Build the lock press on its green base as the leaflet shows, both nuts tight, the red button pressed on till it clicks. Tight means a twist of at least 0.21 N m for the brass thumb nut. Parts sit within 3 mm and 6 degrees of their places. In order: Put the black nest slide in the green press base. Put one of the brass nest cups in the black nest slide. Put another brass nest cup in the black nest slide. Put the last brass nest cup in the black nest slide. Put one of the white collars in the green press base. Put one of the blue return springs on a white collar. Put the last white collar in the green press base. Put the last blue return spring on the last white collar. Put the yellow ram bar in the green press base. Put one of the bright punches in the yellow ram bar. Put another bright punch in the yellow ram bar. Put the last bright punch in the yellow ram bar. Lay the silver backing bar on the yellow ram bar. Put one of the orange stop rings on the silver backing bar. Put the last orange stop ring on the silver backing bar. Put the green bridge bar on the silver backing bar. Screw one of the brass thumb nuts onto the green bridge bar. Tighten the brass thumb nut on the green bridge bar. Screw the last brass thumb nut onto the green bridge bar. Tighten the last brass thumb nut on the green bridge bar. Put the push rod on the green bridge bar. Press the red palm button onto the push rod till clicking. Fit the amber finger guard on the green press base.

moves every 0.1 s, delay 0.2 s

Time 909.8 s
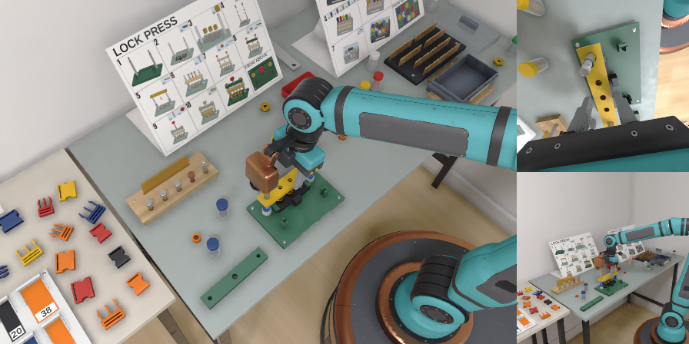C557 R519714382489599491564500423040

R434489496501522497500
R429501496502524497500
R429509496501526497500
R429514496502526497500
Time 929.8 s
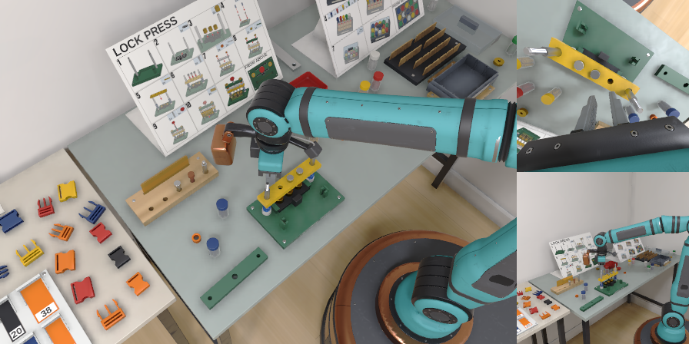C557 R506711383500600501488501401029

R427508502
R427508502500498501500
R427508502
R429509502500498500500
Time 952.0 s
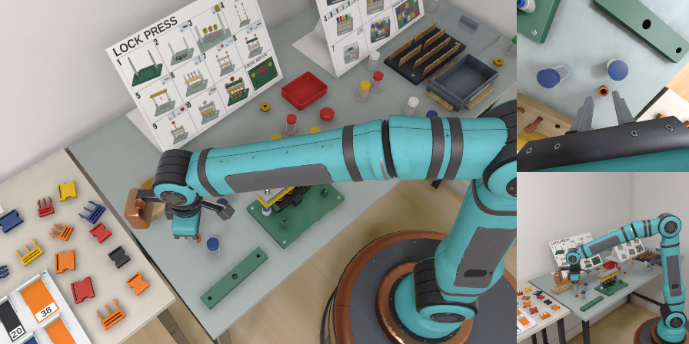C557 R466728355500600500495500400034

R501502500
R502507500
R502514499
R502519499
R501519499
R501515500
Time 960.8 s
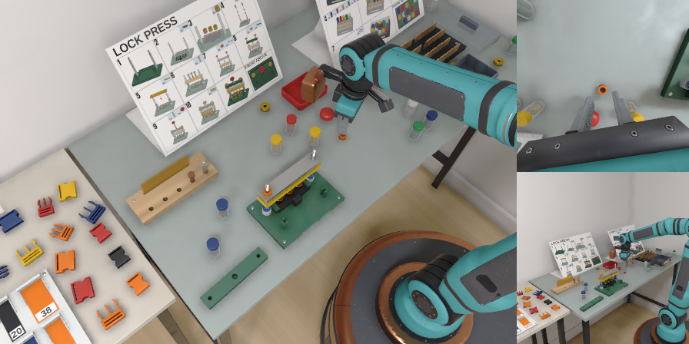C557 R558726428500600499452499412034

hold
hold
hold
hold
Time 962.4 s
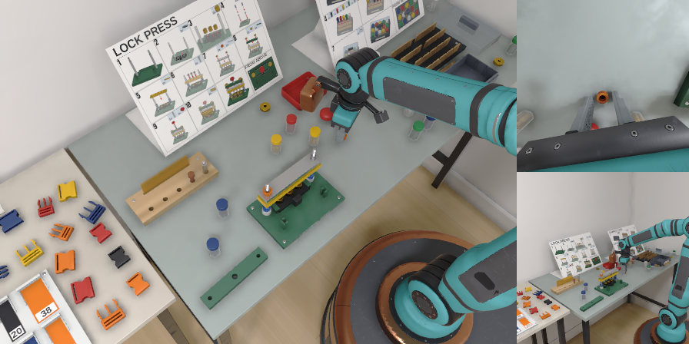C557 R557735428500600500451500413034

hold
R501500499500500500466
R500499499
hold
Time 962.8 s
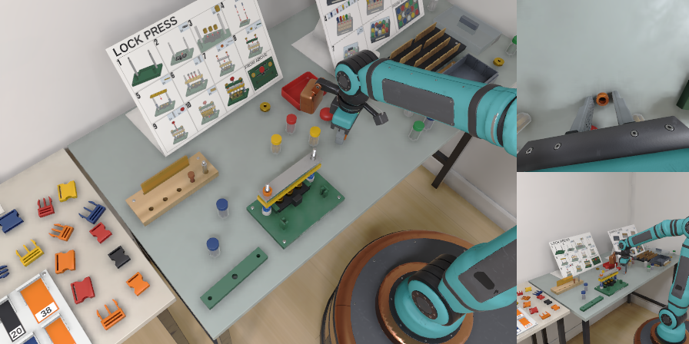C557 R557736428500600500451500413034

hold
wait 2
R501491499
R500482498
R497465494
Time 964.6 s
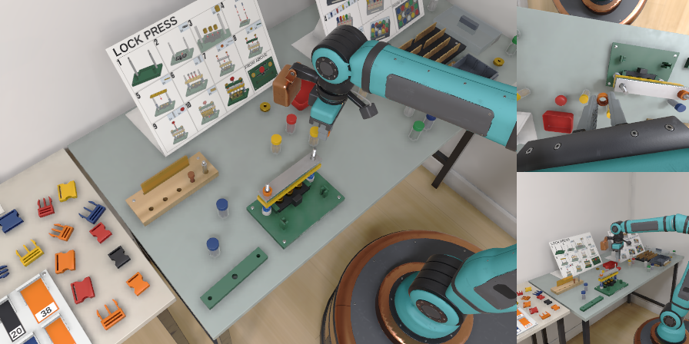C557 R539698402501600501452501412020

R496503493
hold
hold
hold
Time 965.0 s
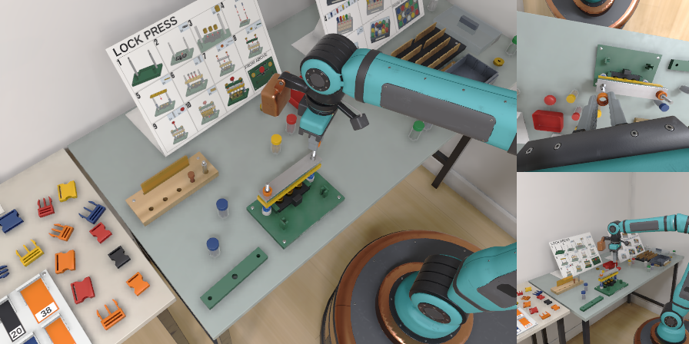C557 R533696394500600500453500412020

R501503500
R502507500
R502511500
R502512499
R501514499
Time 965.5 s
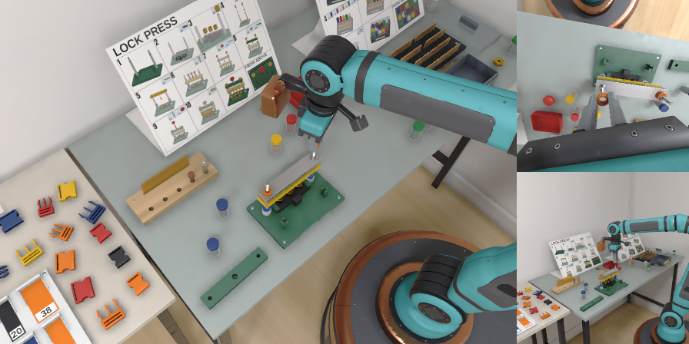C557 R533697393500600500453500412020

R500515499
R501517500
R501518500
R501517500
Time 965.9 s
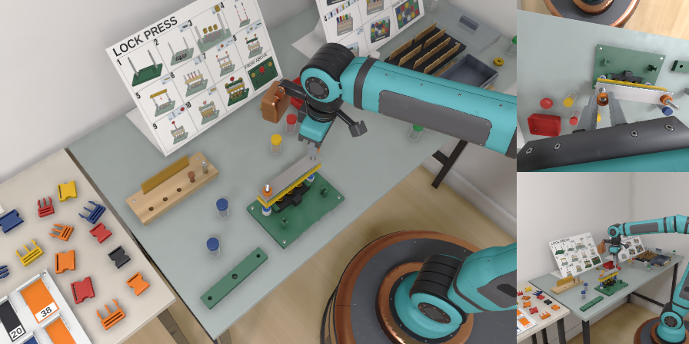C557 R533702393500600500453500412020

R501515499
R500512499
R501508499
R501504499
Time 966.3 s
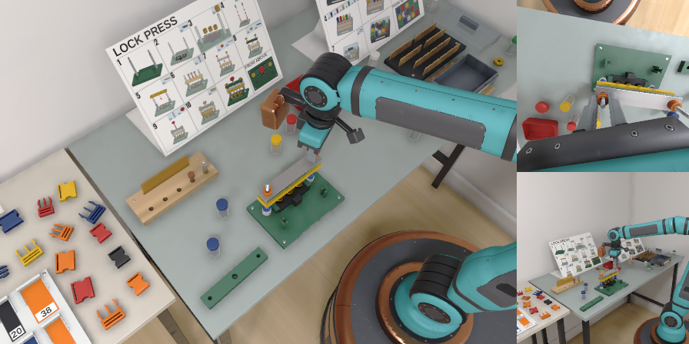C557 R533707393500600500453500412020

hold
R501500499
hold
hold
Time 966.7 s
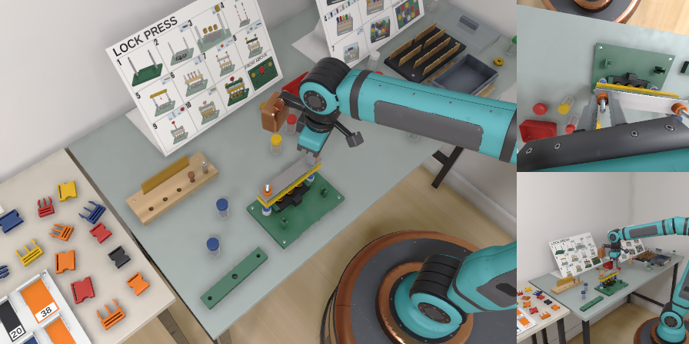C557 R533710393500600500453500412020

R501500499500500499510
hold
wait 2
R500495500
R500488500
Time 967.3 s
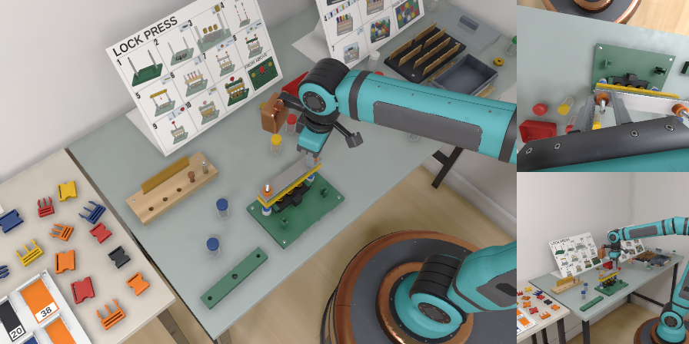C557 R533710393501600500453500412030

R500477500
R500465499
R495460492
R487463479
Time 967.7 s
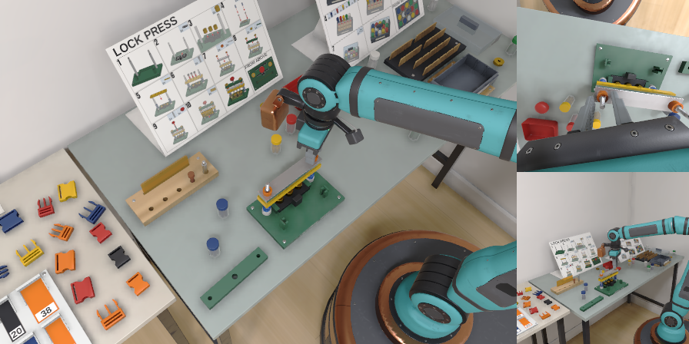C557 R533706393501600500453500412030

R476474464
R467487451
R461499443500500500515
R458507440
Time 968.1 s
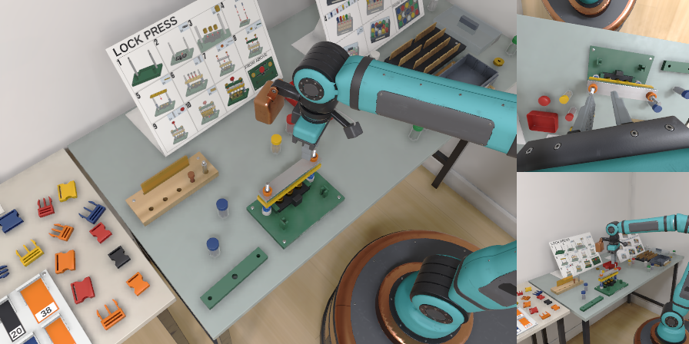C557 R528696387501600500453501412030

R457512438499498501500
R458515438499493501500
R458516438499483501500
R459518439499470501500
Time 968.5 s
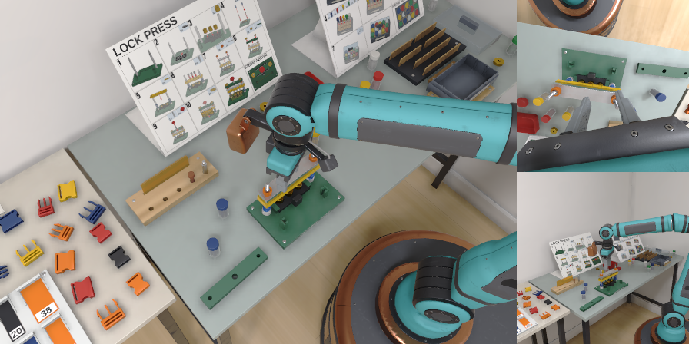C557 R515697369501600501454501411045

R460519442499458500500
R463522446499451500500
R466526450499448500500
R468532453499447501500
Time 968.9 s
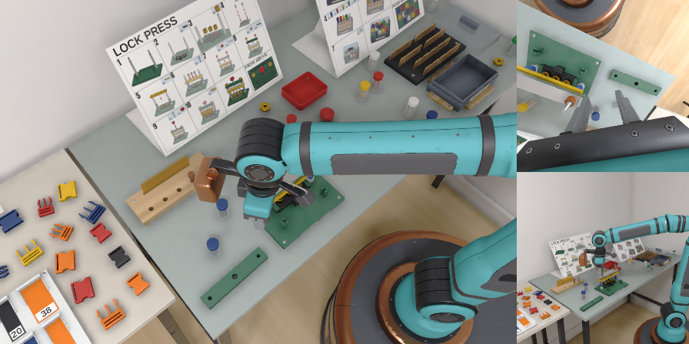C557 R502703351501600501483501401045

R472539459499448501500
R477548466499451501500
R484549475499459500500
R491542485499470500500
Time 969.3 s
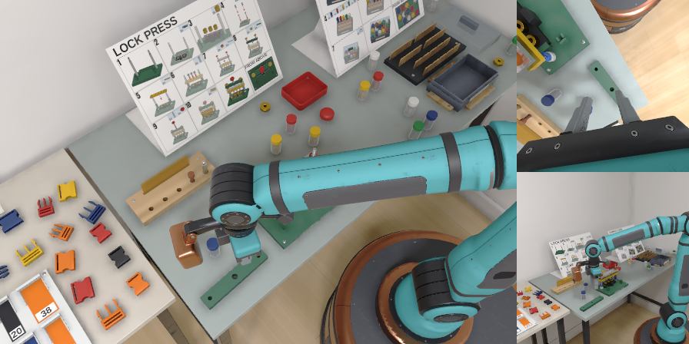C557 R492713336500600501539501408045

R496529493499481500500
hold
hold
R501501500
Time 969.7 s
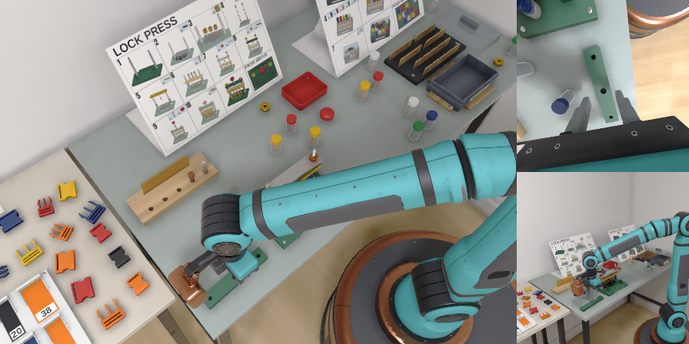C557 R488726331501600501566500425045

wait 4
R501499501
hold
hold
R502502501
R502506500
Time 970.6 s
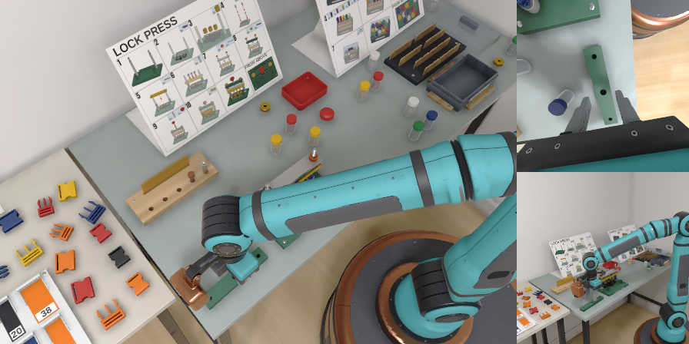C557 R488727331500600500568500426045

R502514500
R501519500
R501519500
R501515500
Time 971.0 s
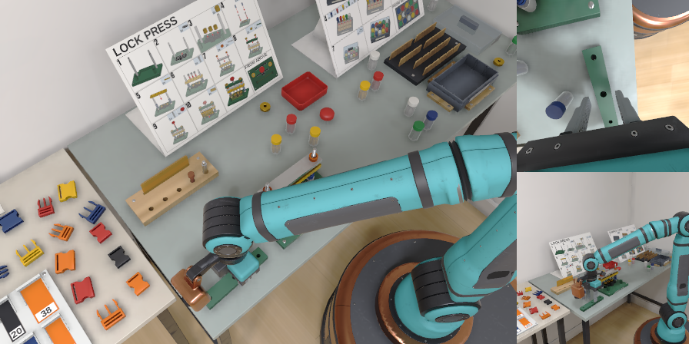C557 R489729331500600500568500426045

R501509500
R502505500
hold
hold
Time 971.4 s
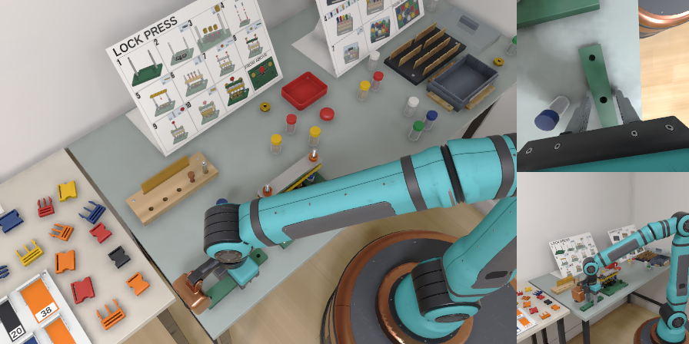C557 R489735331500600500568500426045

hold
R501499501500500501460
R501499501500500501460
R501499501500500500468
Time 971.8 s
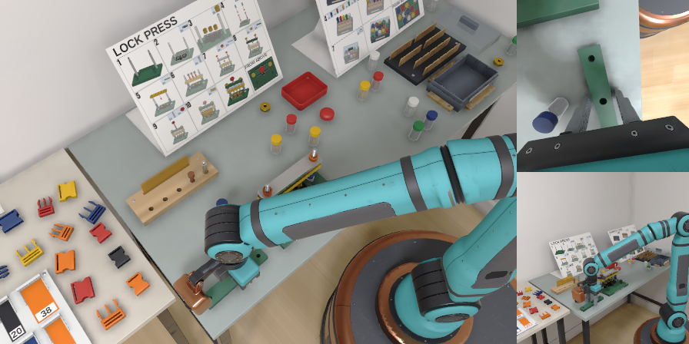C557 R489735331500600500568500426041

hold
R500499500
hold
hold
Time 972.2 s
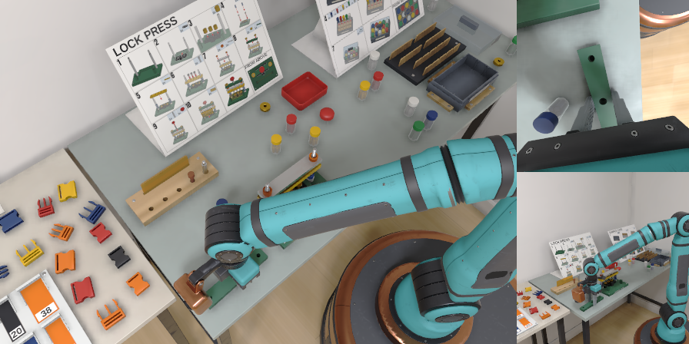C557 R489735332500600500568500426032

R501492500
R502483501
R503466503
R505451506
R508439513
R513435520500501500500
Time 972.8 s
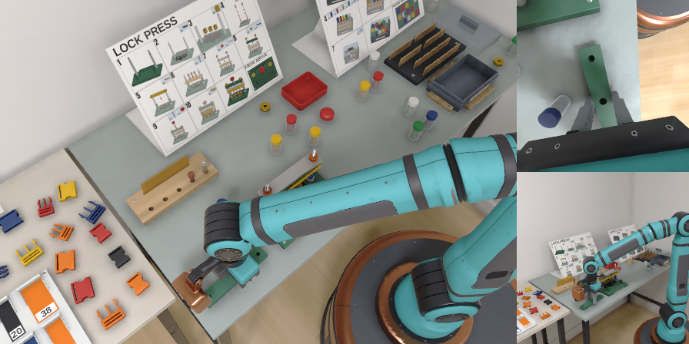C557 R489732332501600500568500426032

R519437530
R525443539500502500500
R529452547
R533460553
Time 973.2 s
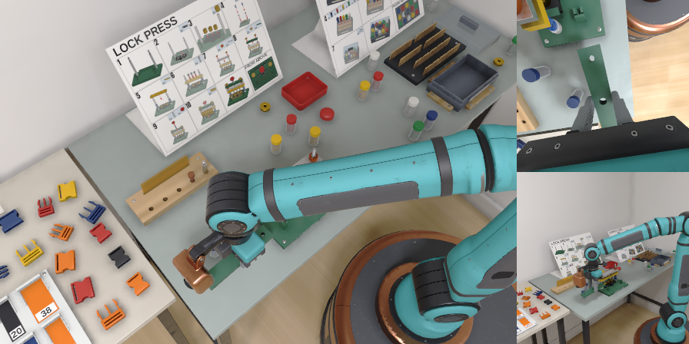C557 R492713337500600500567500426032

R535468557501501500500
R537474559501502500500
R538479561
R539483561
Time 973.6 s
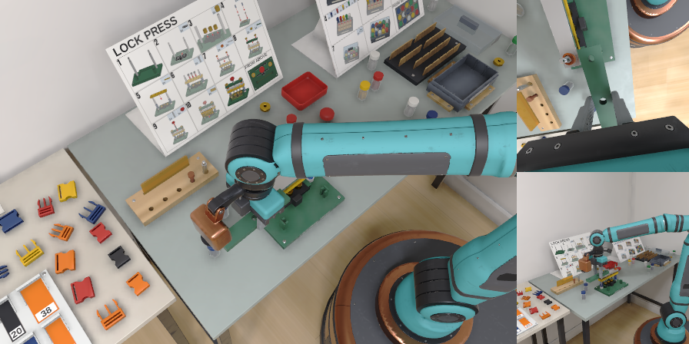C557 R500701350500600499566500425032

R538489560501501499500
R535494556
R528501544
R519507530
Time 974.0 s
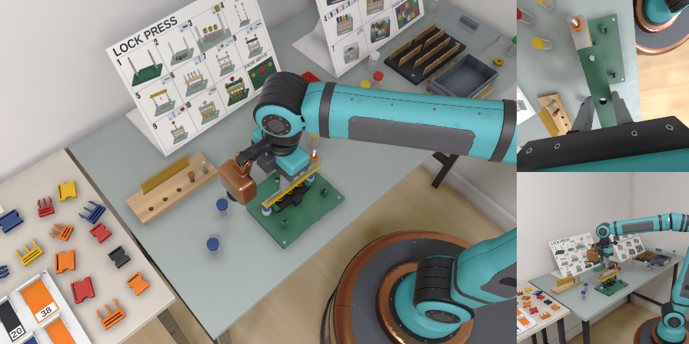C557 R513694371499600499565500424032

R510508516
hold
hold
hold
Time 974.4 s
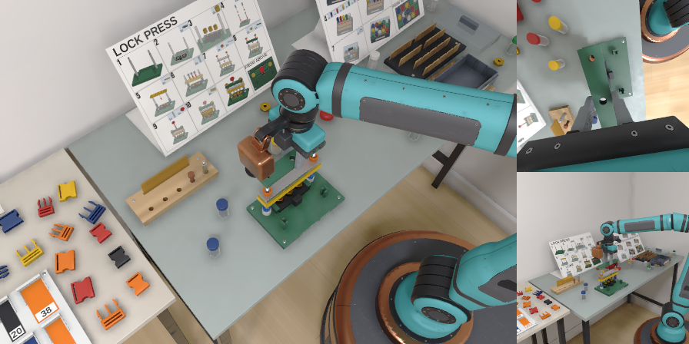C557 R520695382500600500565500424032

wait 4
R501499499
hold
hold
R500502499
R500505498
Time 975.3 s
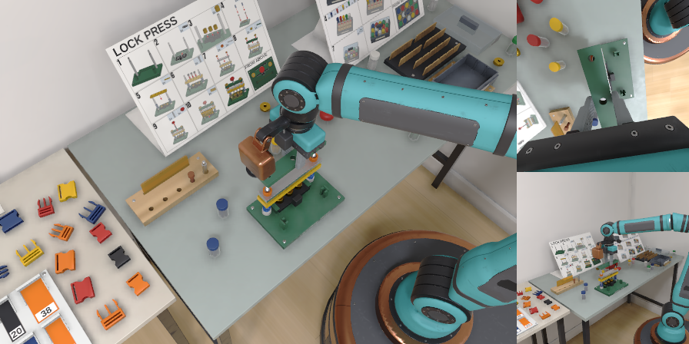C557 R520696383500600500565500424032

R500508498
R500510498500501500500
R500512499
R500514499
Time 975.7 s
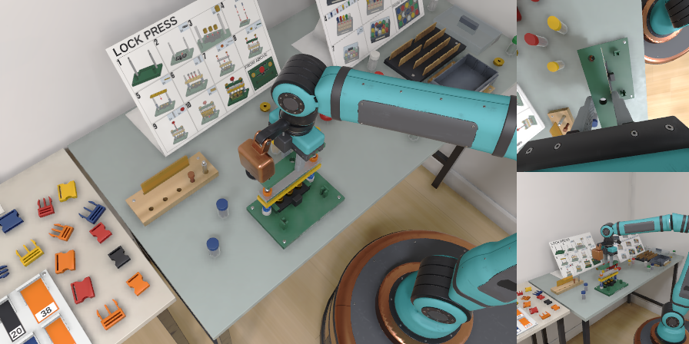C557 R520697382501600500565500424032

R501515499
R501516499500500501500
R501513499
R501509499
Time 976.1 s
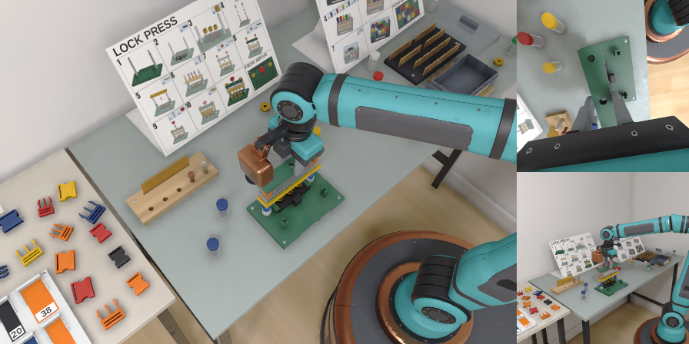C557 R520702382501600500564500423032

hold
hold
hold
R501500499500500500510
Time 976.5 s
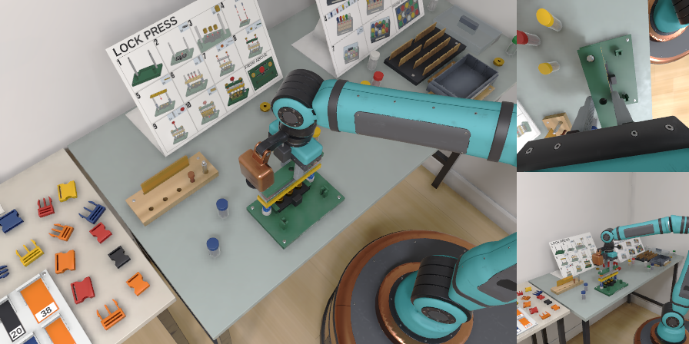C557 R520706382500600500564500423032

R501500500500500500508
hold
hold
R500498500
R500492499
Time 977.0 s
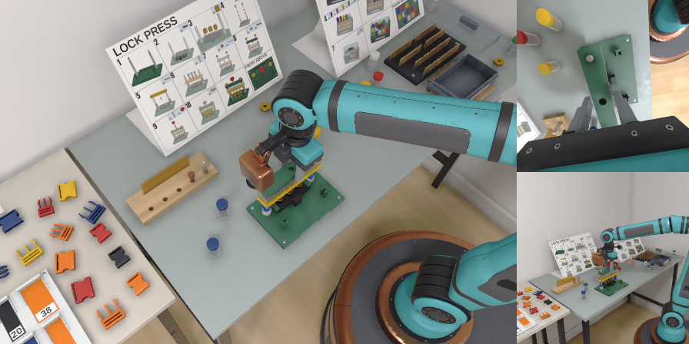C557 R520706382500600500564500423040

R500484502
R498478513500499500500
R495476528500498500500
R491484547500496500500
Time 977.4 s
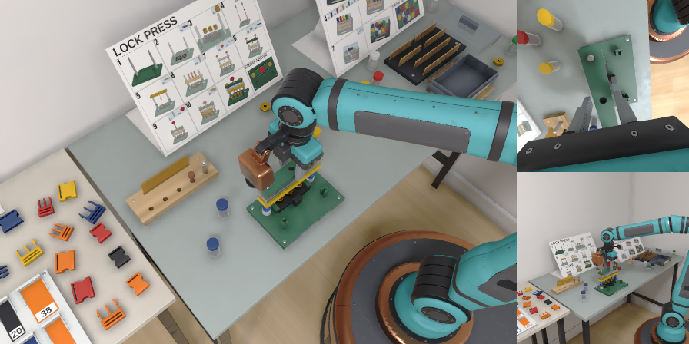C557 R520704382500600500564500423040

R489495561500495500503
R488506569500494500500
R487513572500494500500
R487517573501493500500
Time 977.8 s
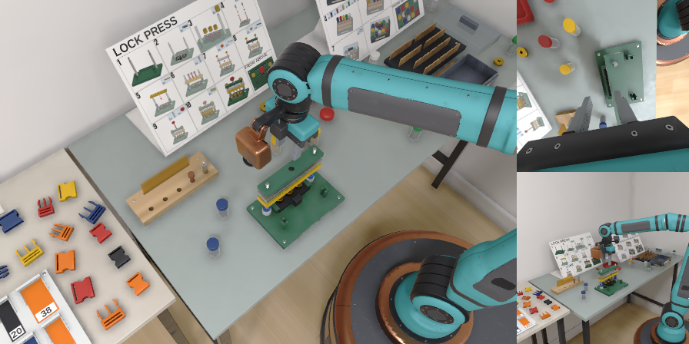C557 R518699391500600500566500425040

R487520573501493500500
R487521573501492500500
R487524572501493500500
R487527570501493500500
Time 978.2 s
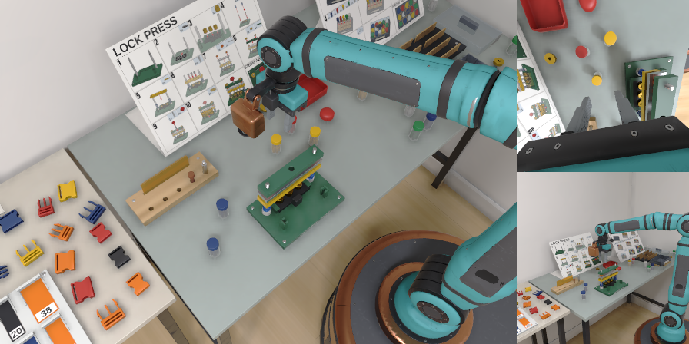C557 R513703416500600499572500431043

R488531567501493500500
R489538560501494500500
R491542551501495500500
R494540535501496500500
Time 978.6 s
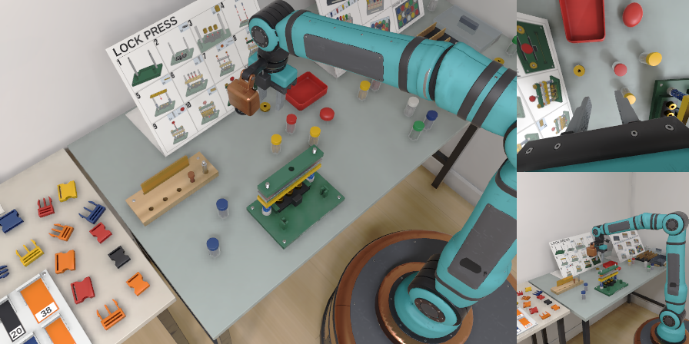C557 R509712438500600499577500436043

R496532520
R499520508
hold
hold
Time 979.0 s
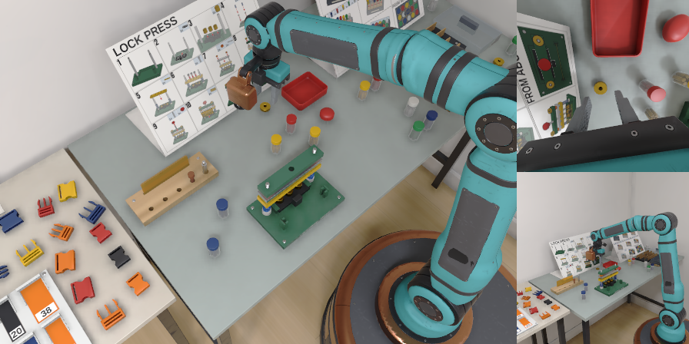C557 R507724452500600499580500440043

hold
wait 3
R499498498
hold
hold
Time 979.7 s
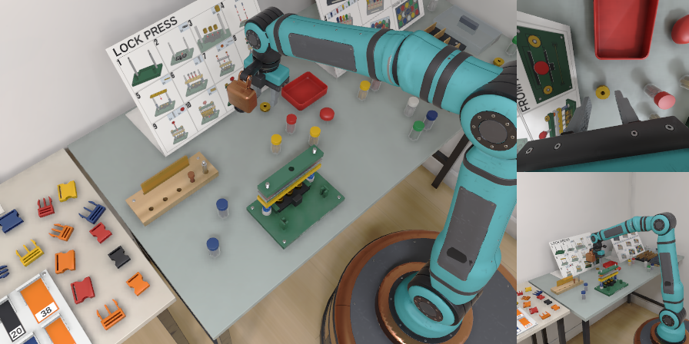C557 R506727453500600500580500440043

hold
hold
R501502499
R501506499
R501514499
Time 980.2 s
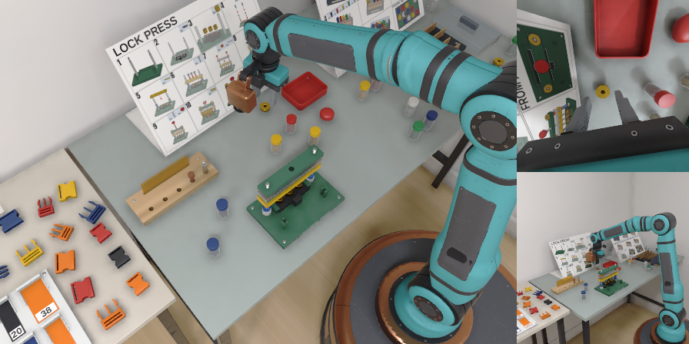C557 R506727453500600500580500440043

R500519499
R500519499
R500516499
R500510499
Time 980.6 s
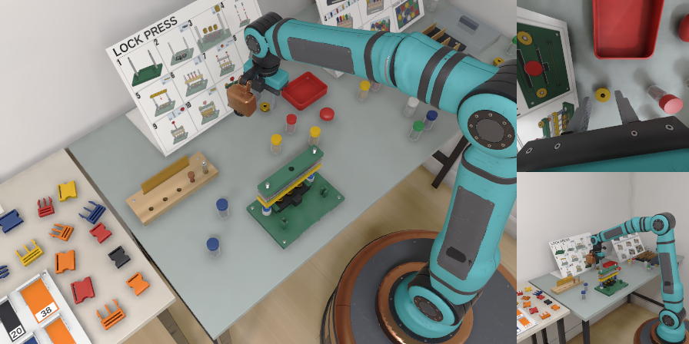C557 R506731453500600500580500440043

R501505499
R501502499
hold
hold
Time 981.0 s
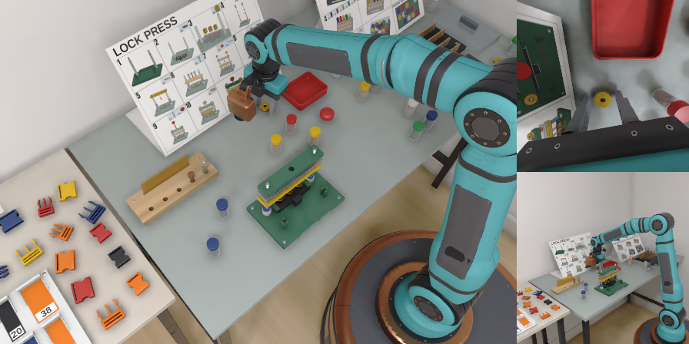C557 R506735453500600500580500440043

R500499499500500500460
R500499499500500500460
R500499499500500500468
hold
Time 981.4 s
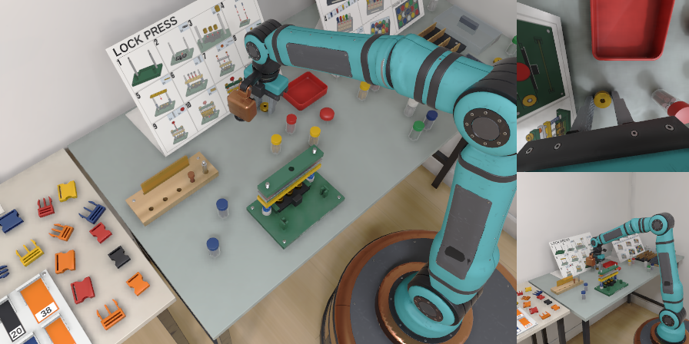C557 R506735453500600500580500440029

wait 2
R500492499500499500500
R500483497500497500500
R501470487500490500500
R501460474500483500500
R501455458500475500500
